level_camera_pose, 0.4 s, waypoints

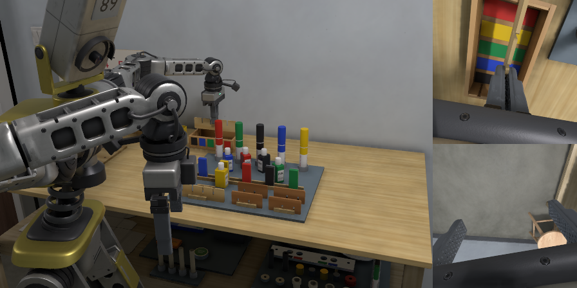R -86 397 629, 0 100 0, 6 0 100, 110. L -27 597 1670, 0 100 0, -37 0 -93, 3. Base. Camera 1524, -1 38 92, 100 4 0
R478599407500600500506500600110 L493649667500600500463500407003 B500500500

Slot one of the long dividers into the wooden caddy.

L493651667500600500463500407000
